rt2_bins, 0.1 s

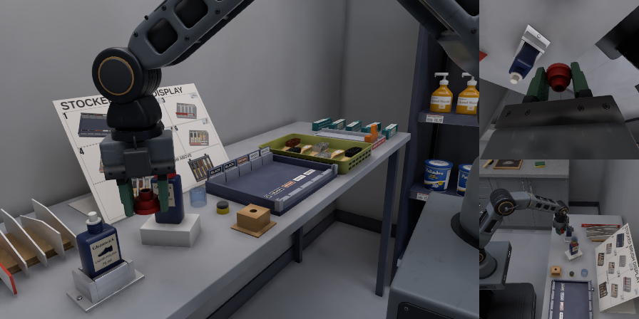R 516 242 138, 0 0 -100, -69 -73 0, 40. Base. Camera 127 526 346, 57 -76 -30, -81 -59 -4

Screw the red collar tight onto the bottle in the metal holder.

0 131 133 132 128 128 158 176 128 128 128
